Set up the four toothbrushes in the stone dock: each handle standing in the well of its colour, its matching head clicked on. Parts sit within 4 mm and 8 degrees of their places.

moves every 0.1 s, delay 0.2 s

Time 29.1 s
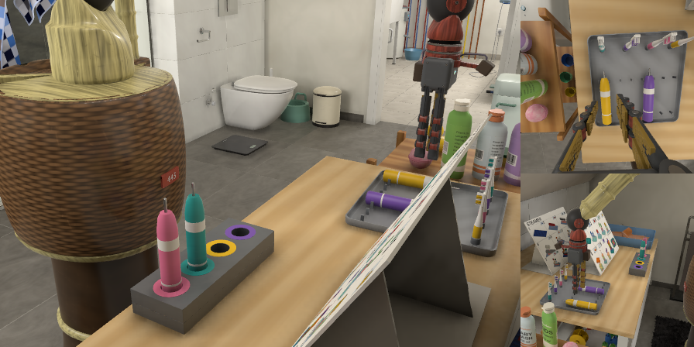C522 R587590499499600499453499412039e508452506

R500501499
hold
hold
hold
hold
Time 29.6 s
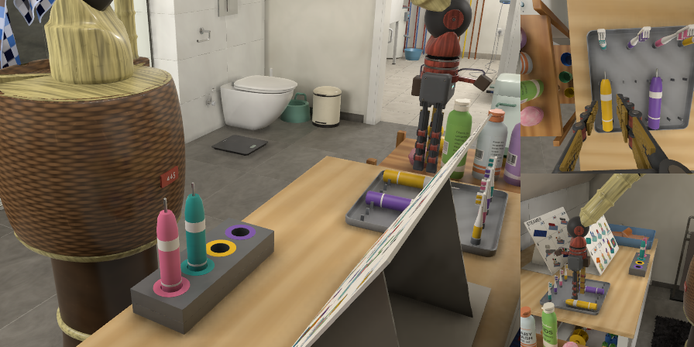C522 R587594499500600500453500412039e509454505

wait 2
R498502501
R498507502501500500500
R498516502
R499523501
R498523500
R499516500
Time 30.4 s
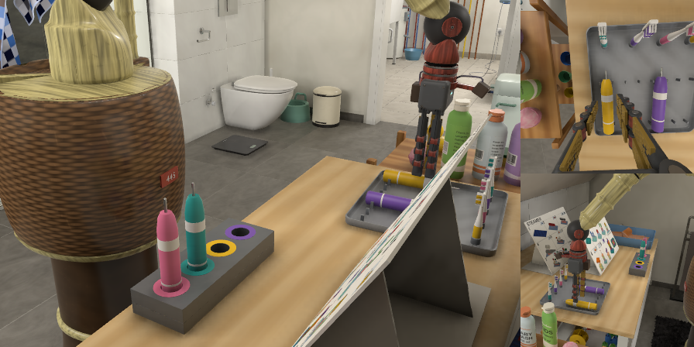C522 R587600500500600500453500412039e511458505

R498507499
R498501499500501500477
hold
R499498500500500500500
R499498500
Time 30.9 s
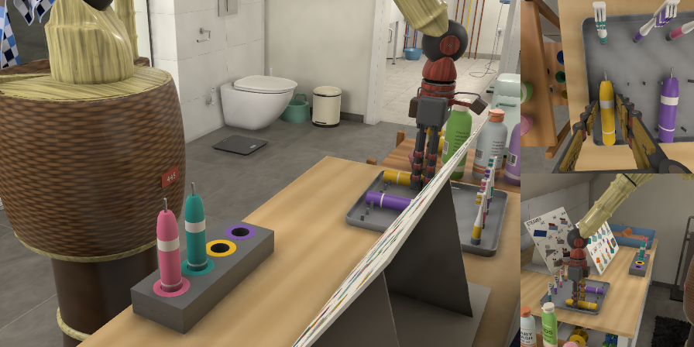C522 R587605500500600500452500412039e513461505

hold
hold
hold
hold
hold
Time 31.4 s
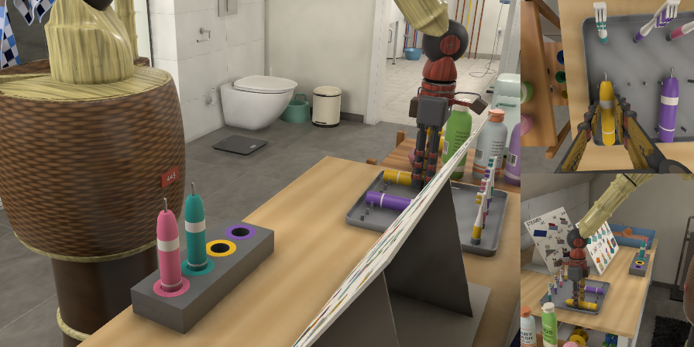C522 R587605500500600500452500412027e513461505

R499494500
R499487500
R499471499
R497457498
R493444495498501499500
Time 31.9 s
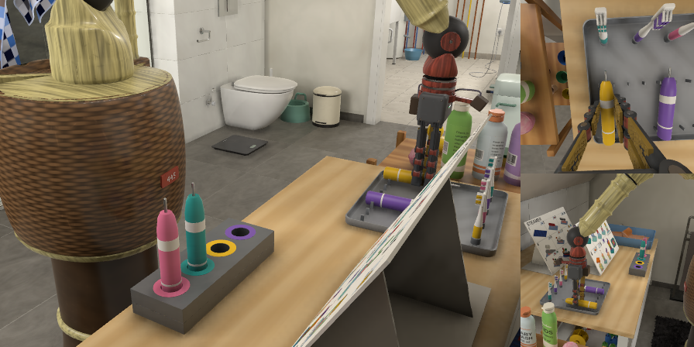C522 R587601500500600500452500412026e511458505

R486441490495503497500
R474442480490506494500
R461450471486508492500
R453466465483510490500
R451480464481511489500
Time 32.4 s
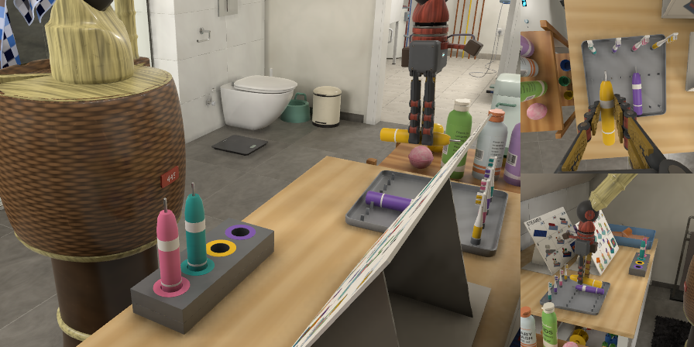C522 R578574493508599488446494416026e494435507

R452492465480511489500
R454495466480511489500
R454498466480511489500
R450498463479512487500
R445497460478512486500
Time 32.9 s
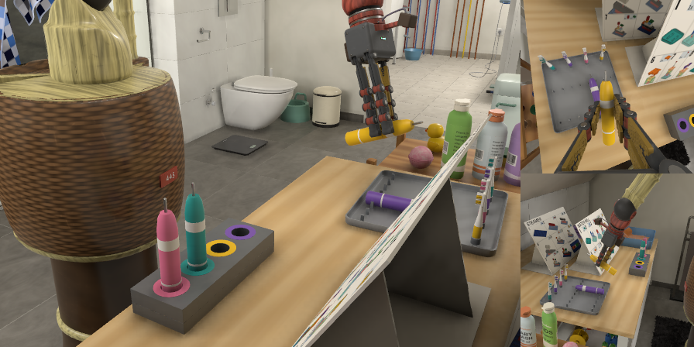C522 R554569475521587455429482432026e476425509

R441497458477513485500
R441496457476514485500
R441497457475514484500
R441497457475514484500
R440497457475514484500
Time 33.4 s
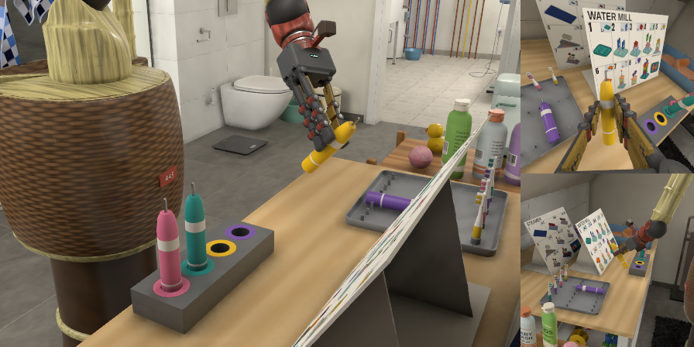C522 R529568457525561425413480454026e467431511

R440496457475514485500
R440497458476514485500
R442497460477513486500
R450500467481511488500
R460504475486508491500
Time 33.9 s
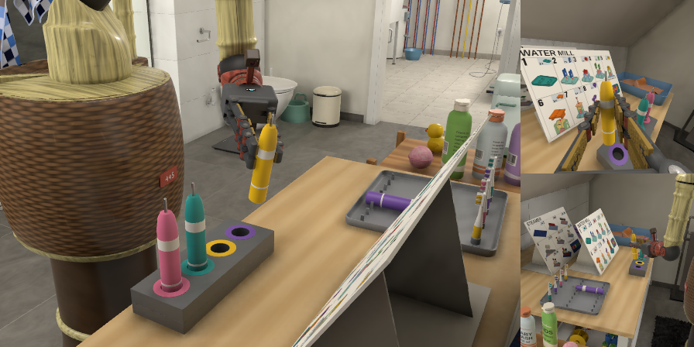C522 R497568434514515402401493485026e474454504

R475513485491505495500
R486521493496503497500
R494522498
R498516499500500500500
R499508500
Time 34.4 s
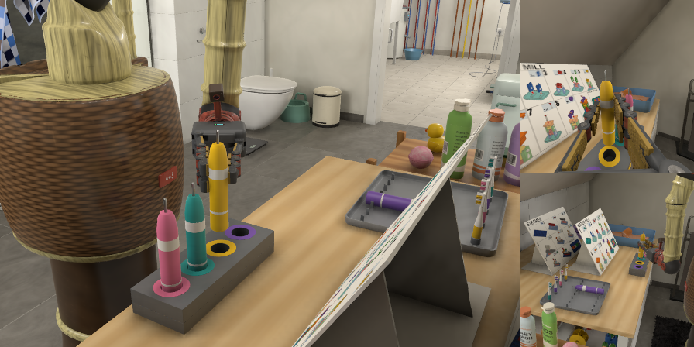C522 R485575427506500400400500494026e480471496

Re494505500
Re493501501
hold
hold
R499498499
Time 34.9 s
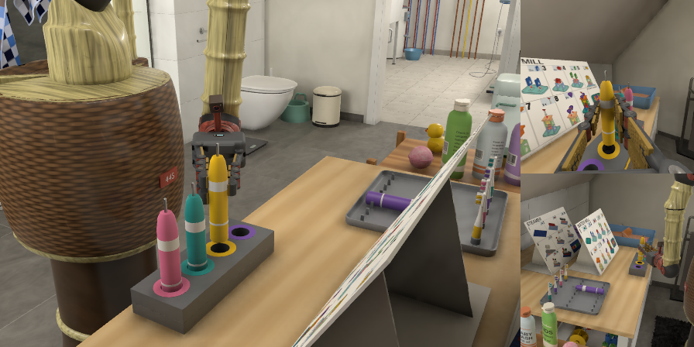C522 R485577427506500400400500494026e479474497

hold
hold
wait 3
R499500500
R500503501e509506499
R500508501e515511498
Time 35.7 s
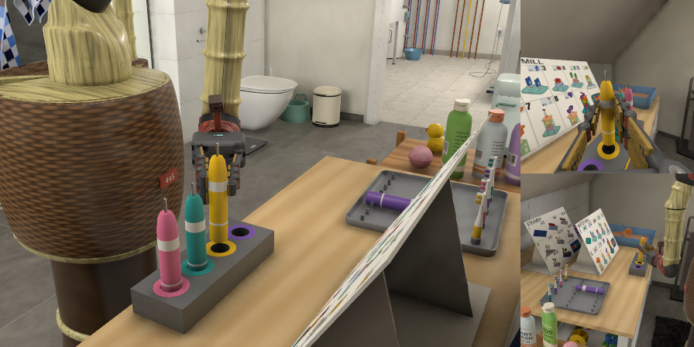C522 R485577427506500400400500494026e479474497

R500513500
R499516500
R498515500
R498513500
R498510499
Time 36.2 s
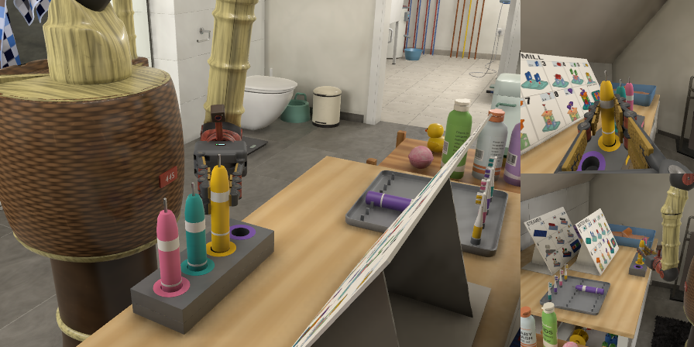C522 R486583427506500400400499494026e484481496

R499505499
R498502500
hold
hold
hold
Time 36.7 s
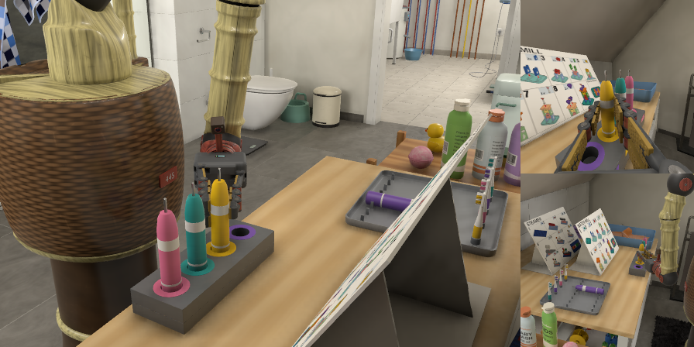C522 R486587427506500400400500494026e485483496

R499500500500500500515
hold
hold
R499499499501500500500
hold
hold
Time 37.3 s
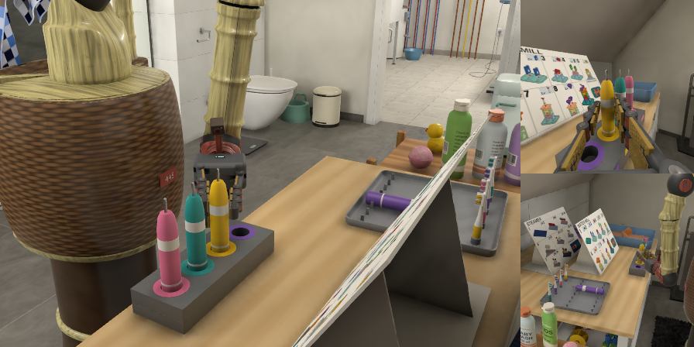C522 R486588427506499400400500494036e485484496

R498496503
R498492508
R498481519
R497466531
R503457534500500500500
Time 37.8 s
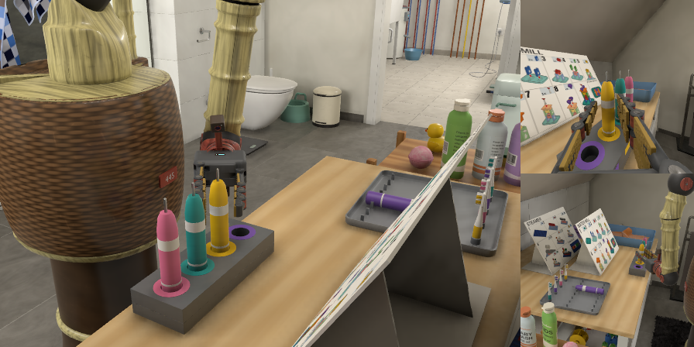C522 R485586429506500400400500494042e484480499

R512457528502499501500
R528468520506497504497
R544482517512494508500
R557494518519489513500
R564500522527485518500
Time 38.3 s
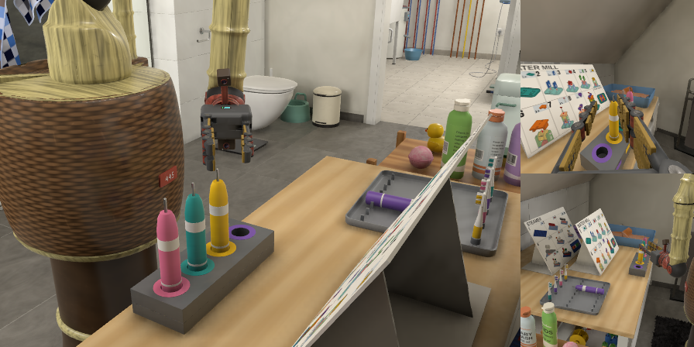C522 R493568444510507401401497490042e478458513

R565501524532482521500
R566501525535481522500
R561500523533481521500
R554499520529483518500
R547500518526485515500
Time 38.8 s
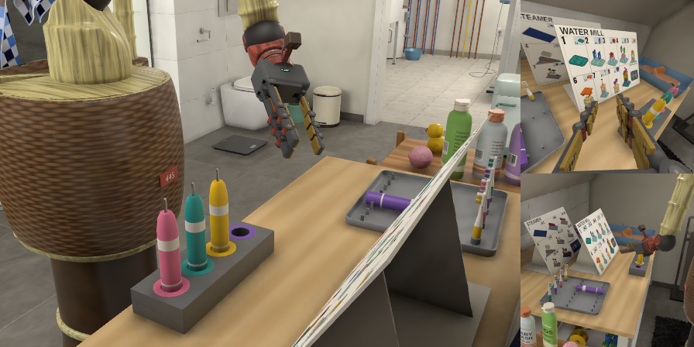C522 R525569455524558422412479457039e468431510

R542500516523487513500
R536501513520489512500
R531503512518490511500
R529504511517491510500
R529506510516491509500
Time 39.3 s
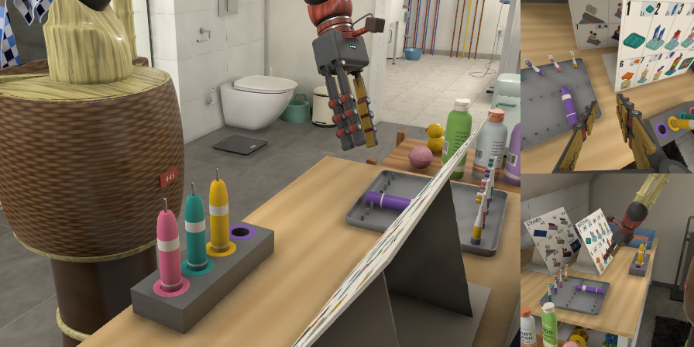C522 R547570463519588456431481430039e476423502

R531513511517491510500
R534521513518490511500
R535527514519490511500
R529533513516492509500
R520537509512494506500
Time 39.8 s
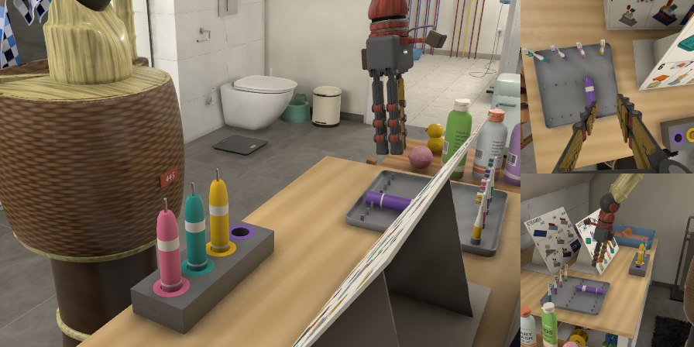C522 R564576469507599485446491416039e492433494

R508535505507497503500
R501528502
R497517501
R497508500
hold
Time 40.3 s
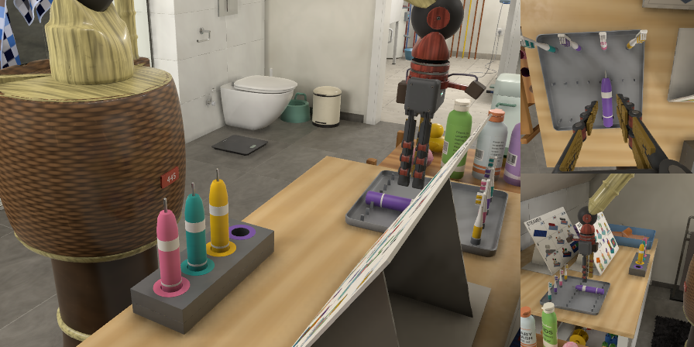C522 R572593472499600500453499412039e503447490

hold
hold
hold
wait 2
R499502500
R500507500
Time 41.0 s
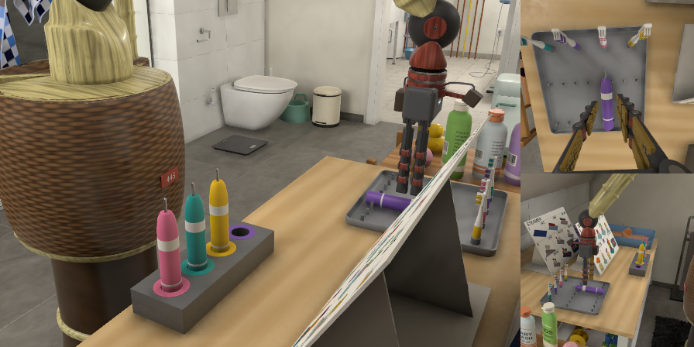C522 R572594472500600500452500412039e503447490

R500516500
R500523500
R498523500
R498516500500500499500
R499506499
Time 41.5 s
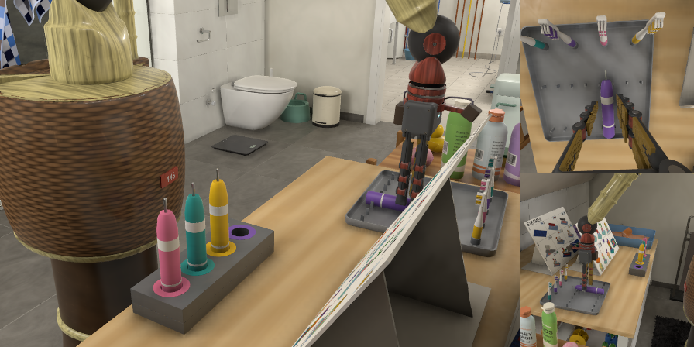C522 R573603472499600500452500412039e507453489

R498501500500500499477
hold
hold
hold
hold
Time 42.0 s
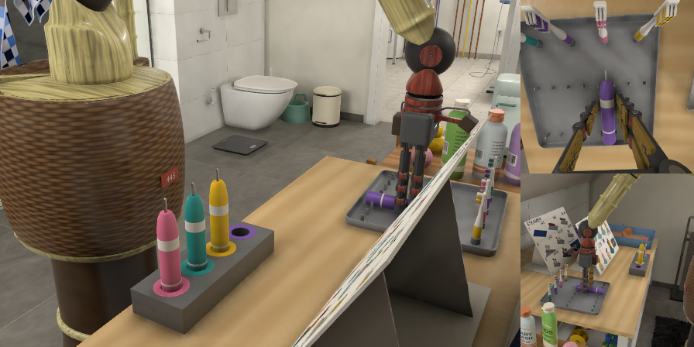C522 R572605472500600500452500412039e508454489

hold
hold
hold
R499497499
R499494499
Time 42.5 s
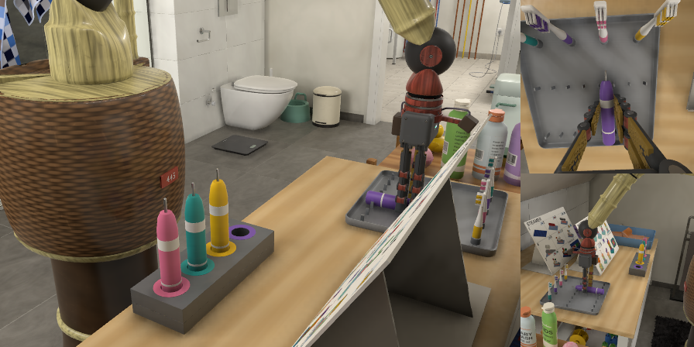C522 R572605472500600500453500412027e508455489

R499487499
R499472500
R497457499
R492445497497502498500
R484441493494504496500
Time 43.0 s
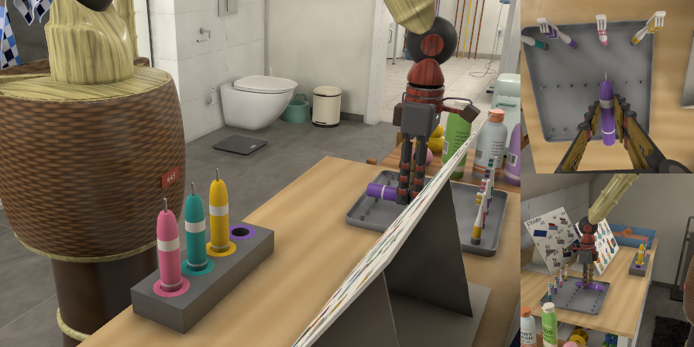C522 R572596472501600500452500412026e504448490

R473446488488507493500
R463453483483510490500
R460467483481511489500
R464480485482510490500
R468492486483509491500
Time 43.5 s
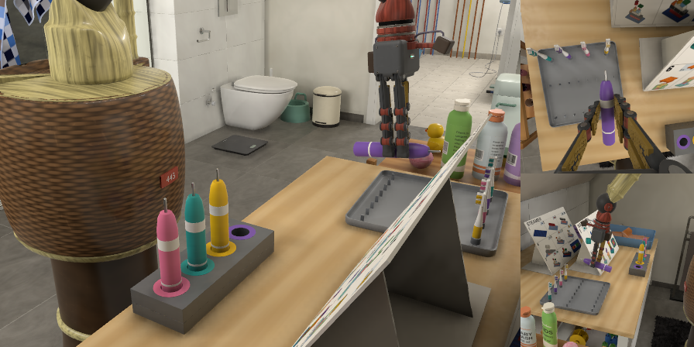C522 R559572466514597478441490420026e483425497

R470496486484509491500
R467496485483510490500
R462495484481511488500
R459496483479512487500
R457497482477513486500
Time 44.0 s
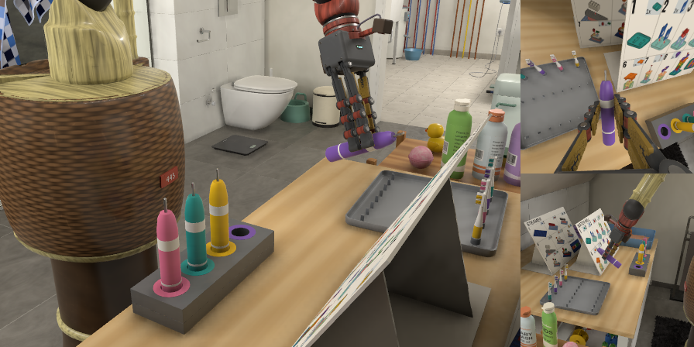C522 R542569459523583448426480436026e471424504

R449498477473516483500
R440498473468518480500
R433497471465519478500
R433495472465519478500
R439496476469517481500
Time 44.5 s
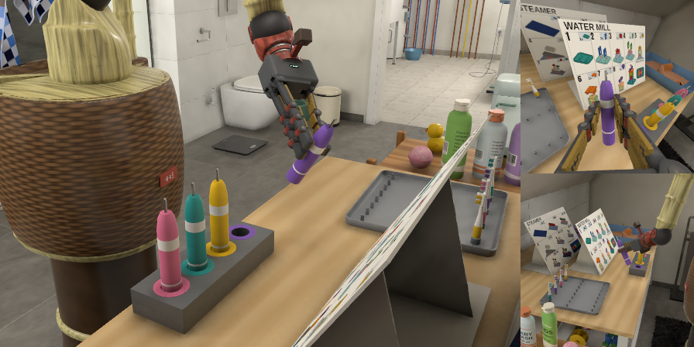C522 R516569448522541412406483469026e473440510

R448499480475514484500
R462507486482510489500
R476516492489506494500
R488521497
R495520499499501499500
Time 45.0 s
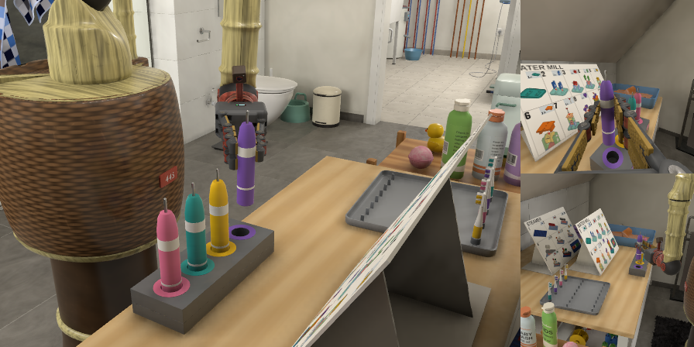C522 R494570440508502400400499492026e484462509

R498513499
R498506499
hold
hold
R499498500
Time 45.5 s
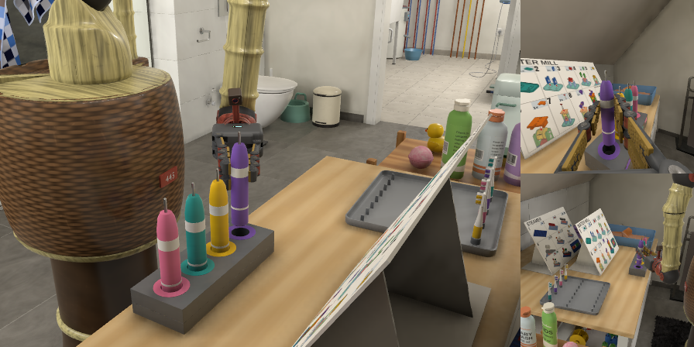C522 R493578439506500400400500494026e488474509

hold
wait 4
R499501500
R499503500500500499500
R499508500
R499512500
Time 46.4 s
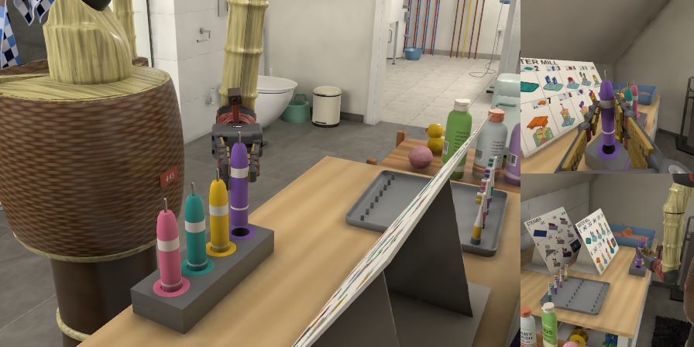C522 R493578440506500400400500494026e488474509

R499515500
R499515499
R499513499
R498510499
R498506500
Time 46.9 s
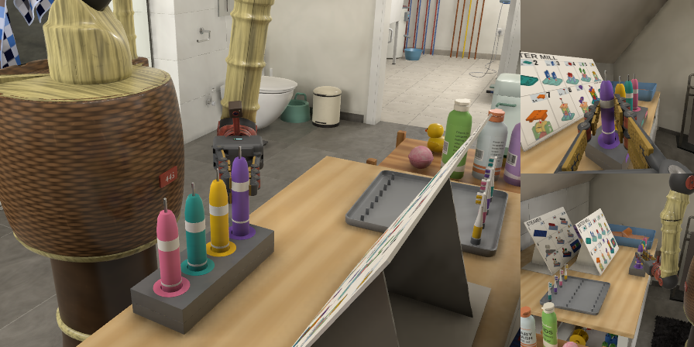C522 R493584440506500400400501494026e491481509

hold
hold
R499500500501500500515
hold
hold
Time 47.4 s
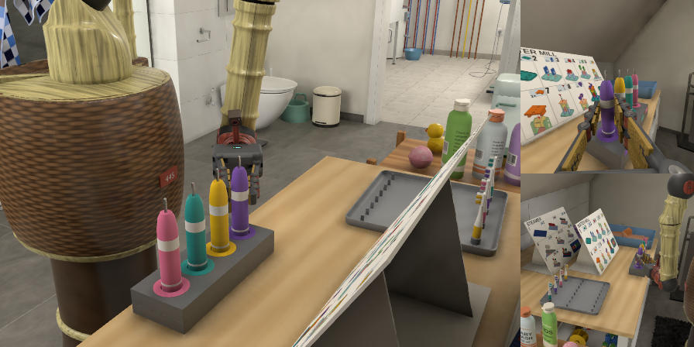C522 R493587440506500400400501494026e491484509

hold
hold
hold
hold
R499498499
R499497500
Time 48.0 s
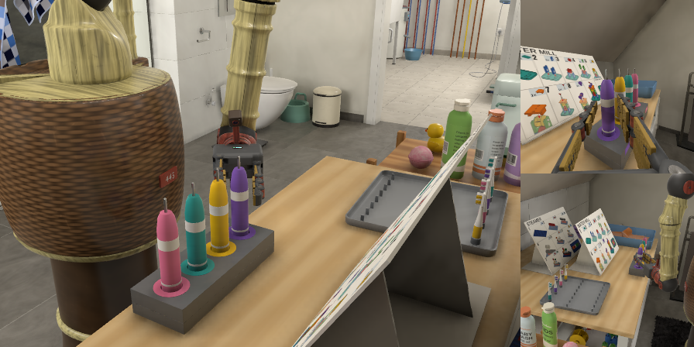C522 R493588440506500400400501494042e491484509

R499494505
R498488513
R497473525
R499460533
R507455529501502498500
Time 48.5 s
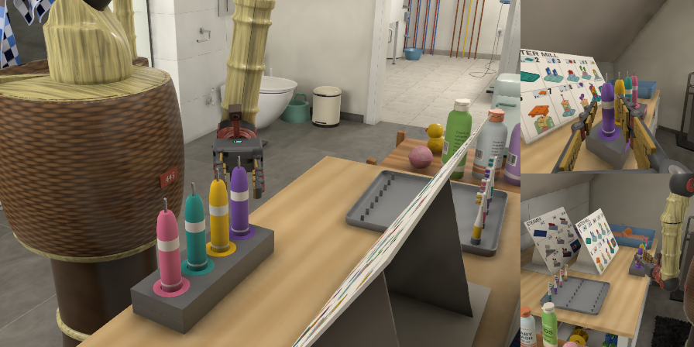C522 R493585443506500400400501494042e491482511

R517461517502505495487
R532475506506511490500
R546489501509517484500
R556497501513523479500
R560500502516526475500
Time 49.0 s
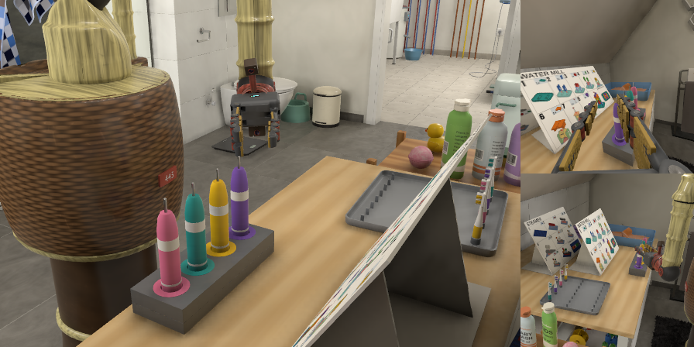C522 R504568453494508401401514507037e486461520

R561500502518528473500
R560500502518528472500
R560500502518528473500
R561500502518527472500
R562500502518527472500
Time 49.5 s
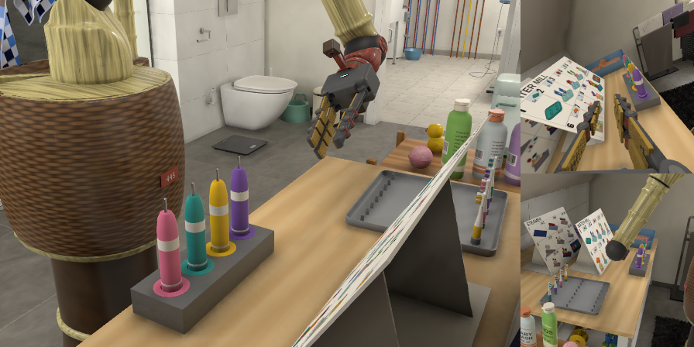C522 R536569455461546420431544558029e494458511

R562500503518527472500
R562500503518528472500
R562501503518528472500
R562501502518528472500
R561501503518528472500
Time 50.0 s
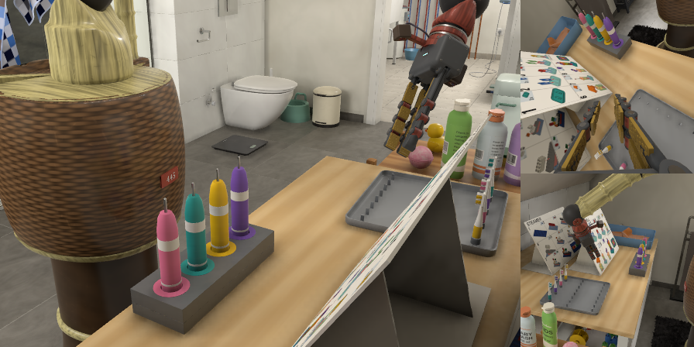C522 R568569456463584460491540591029e502461499

R558500502517527473500
R552500502516524475500
R538505502513519480500
R524511502509513486500
R510520501505507492500
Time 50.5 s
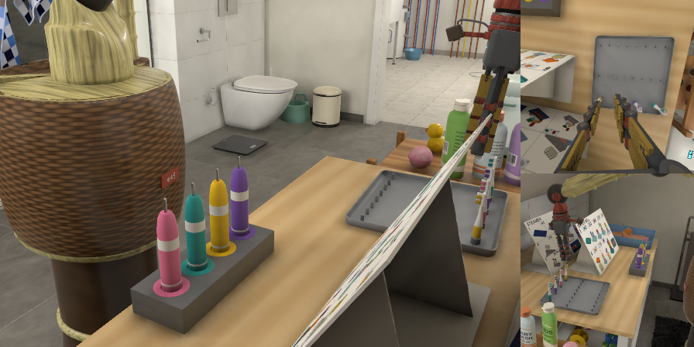C522 R595570457490599493539510592029e505466489

R502523501
R497518500
R496509500
R496502500
hold
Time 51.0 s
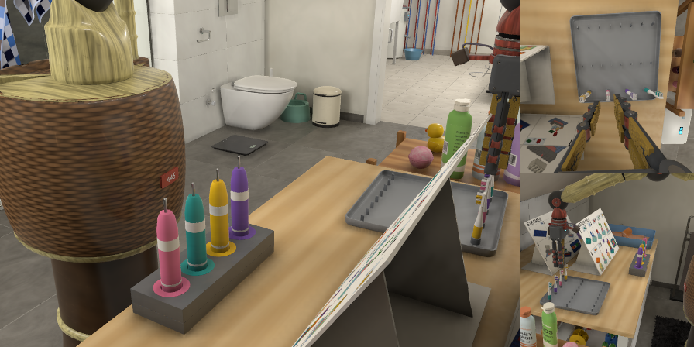C522 R600579457500600500547500588029e506470485

R498499500
hold
hold
hold
hold
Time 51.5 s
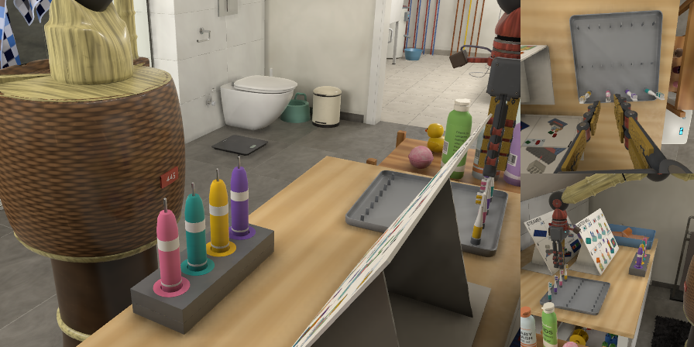C522 R600579457500600500547500588029e506470485

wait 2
R499502500
R499507501
R499517501
R499525500
R498532500
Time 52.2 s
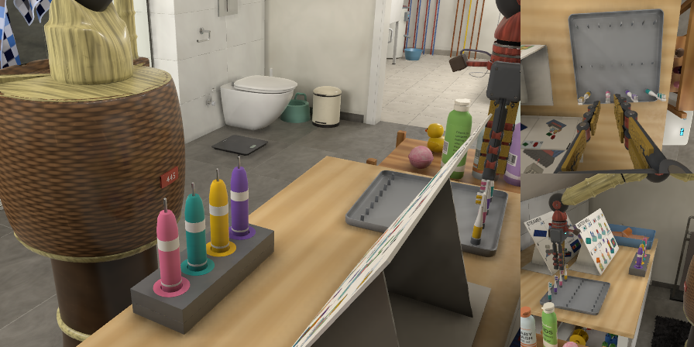C522 R600583457500600500547500588029e507472485

R498534500
R498532500
R498527500
R498517499
R498507499500501499472
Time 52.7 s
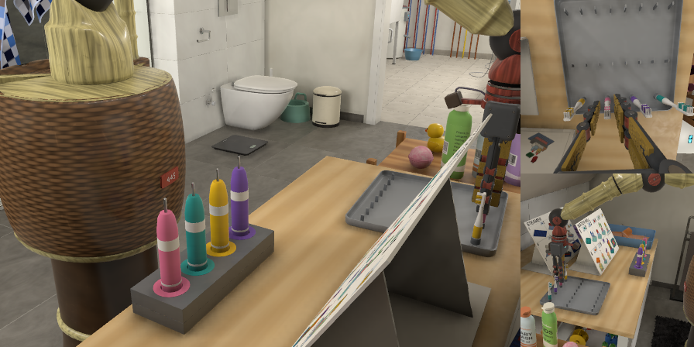C522 R600599458499600500547500588029e510482484

hold
hold
R499498500
R499499500
hold
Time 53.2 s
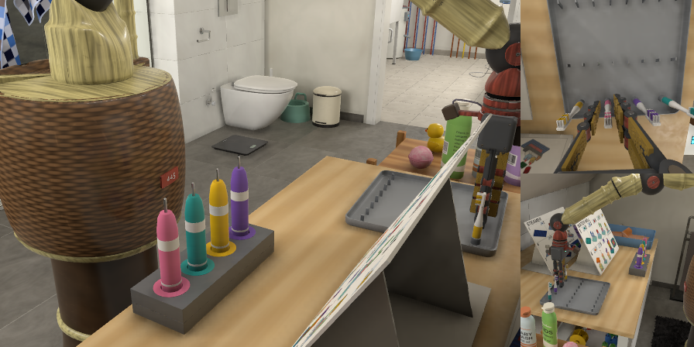C522 R600602457500600500548500588025e510483484

hold
hold
hold
hold
hold
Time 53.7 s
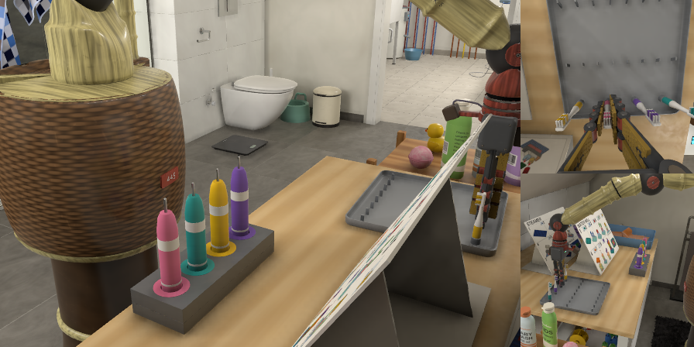C522 R600602457500600500548500588011e510484484

R498494500
R498487500
R499472500
R499457500
R499445499
R496440498
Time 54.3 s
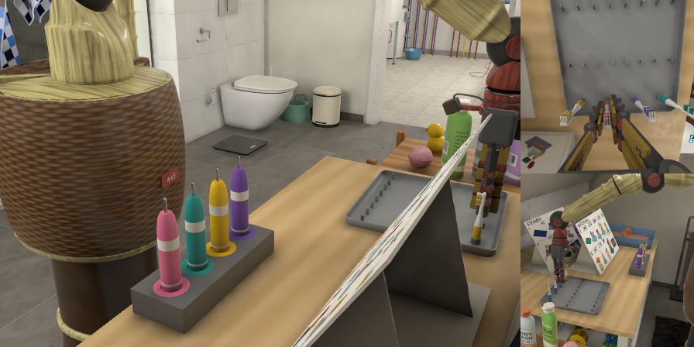C522 R600598457500600500548500588011e509480484

R490439495
R482438491
R467440485
R453444478
R441457473
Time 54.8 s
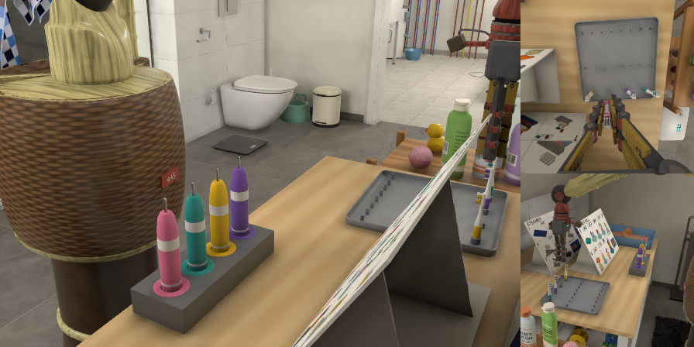C522 R596566455501600500548500588011e498457485

R435472470
R433487469
R433495469500501502500
R433499469
R433499469
